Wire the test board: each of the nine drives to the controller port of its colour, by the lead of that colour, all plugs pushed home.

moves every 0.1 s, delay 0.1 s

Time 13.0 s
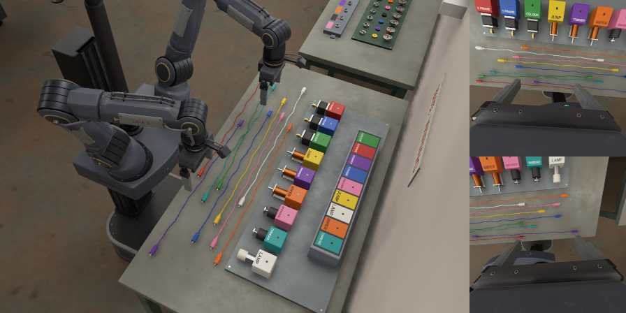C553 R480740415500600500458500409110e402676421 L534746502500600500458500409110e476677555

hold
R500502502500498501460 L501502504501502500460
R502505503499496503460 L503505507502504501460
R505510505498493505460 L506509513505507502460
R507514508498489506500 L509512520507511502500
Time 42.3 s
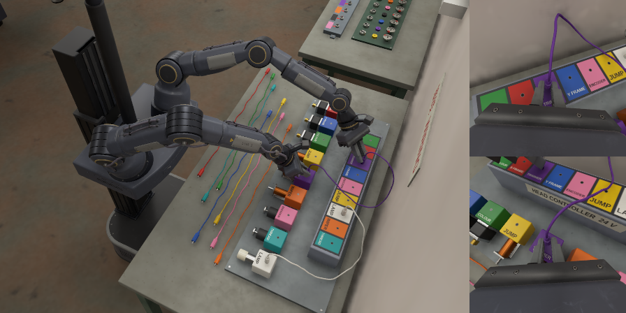C553 R568798457564576511516500401013e471707431 L617792466542576450423500436014e525725530

R499503499500500500514 L498502500501500501514
R499502499 L498501500
hold
hold
hold
hold
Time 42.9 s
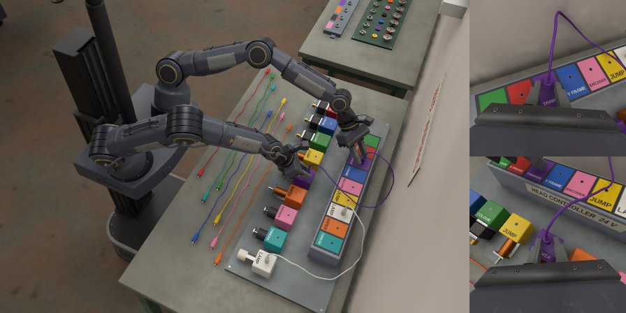C553 R568799457563576511516501401028e471707431 L617792466541577450423500436028e525725530

hold
hold
hold
R496495500 L497495502
R494490499 L495489504
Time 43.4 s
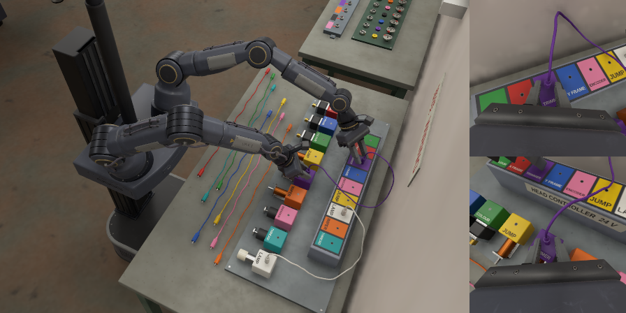C553 R568799457563577511516500401027e471707431 L616792466541577451423500436028e525725530

R490481499 L493481507
R486474498 L491475509
R482470497499499501500 L487470513501501500500
R478472496498498503500 L483470516503502501500
R473476494496497506500 L478474519507504501500
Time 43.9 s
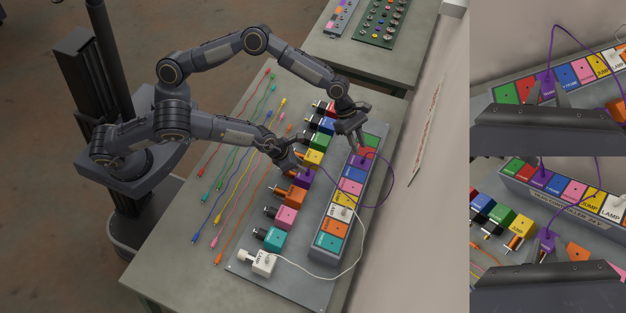C553 R562787456563577511517500402027e464699429 L612780471541577451422501437028e521715534

R468482492494496509500 L474478522511506501500
R465488490492494511500 L469484524514507502500
R462492489491493512500 L466487526516508502500
R461494489491492513500 L465489527516509502500
R461494488490492514500 L465489527517509502500
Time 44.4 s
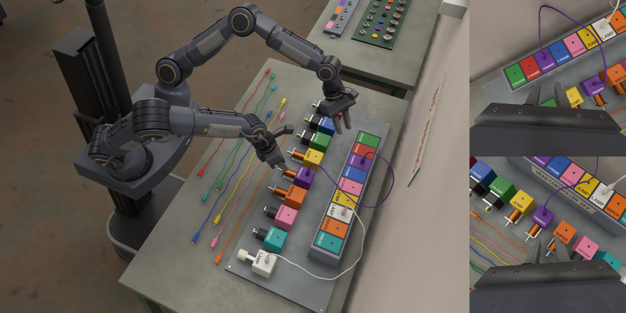C553 R544779450547588505528490405027e452692422 L596770484533588466415512448028e511700539

R461494488490493514500e487494494 L466490526517509502500
R460494488490493514500 L466489527517509502500
R461494488491493513500 L467489527516509502500
R462495489491492513500 L467491527516509502500
R460498487490492514500 L465496529517509502500
